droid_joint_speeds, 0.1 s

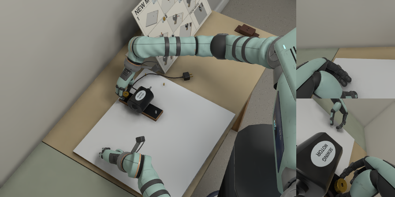R joints 39 44 -18 72 95 -78 -22, 573 -305 47, 0 0 -100, 64 77 0, 15, tips 6 20 105, 19 58 105, 5 37 64. L joints 58 20 -63 71 32 -42 105, 586 -68 33, 6 -62 -78, -100 -8 -2, 20, tips 12 -23 104, 17 -55 105, 3 -56 105. Torso joints 223. Base. Camera 393 618 1336, 6 -58 -82, -99 -10 0

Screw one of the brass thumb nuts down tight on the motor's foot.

[0.00, 0.00, 0.00, 0.00, 0.00, 0.00, 0.00, 0.93, 0.006, 0.016, 0.003, 0.002, -0.017, 0.003, 0.000, 0.000, 0.000, 0.00, 0.00, 0.00, 0.00, 0.00, 0.00, 0.00, 0.63, 0.000, 0.000, 0.000, 0.000, 0.000, 0.000, 0.000, 0.000, 0.000, 0.000, 0.000, 0.000, 0.00]
